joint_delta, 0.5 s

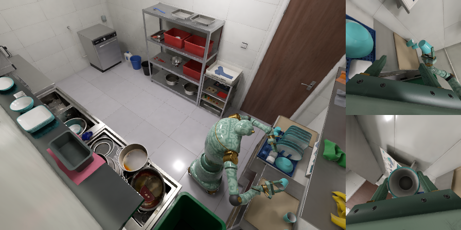R joints 67 79 -86 121 -65 -52 32, 550 -291 1022, 88 38 28, 45 -50 -74, 72. L joints 53 41 -39 116 95 -56 -138, 535 61 1004, 38 -86 -34, -56 -51 65, 88. Torso joints 254. Base. Camera -202 -1011 2499, -19 62 -76, 95 30 1

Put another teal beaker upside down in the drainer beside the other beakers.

R485385494325180305816490 L459384492495428598467500 B500500500
